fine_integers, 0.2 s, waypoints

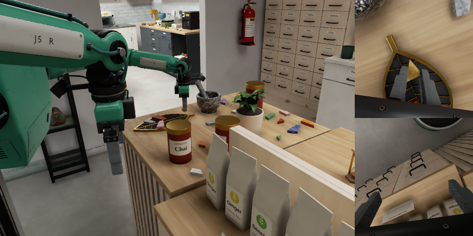R 393 -310 289, 0 0 -100, 0 100 0, 110. L 664 420 68, 1 0 -100, -21 -98 0, 20. Base. Camera 450 -820 581, 13 90 -41, 99 -16 -5
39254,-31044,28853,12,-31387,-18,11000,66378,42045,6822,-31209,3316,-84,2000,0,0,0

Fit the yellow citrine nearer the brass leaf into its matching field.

39261,-31049,28898,14,-31401,-20,11000,65863,44899,6054,-30537,7091,46,6,0,-2,3
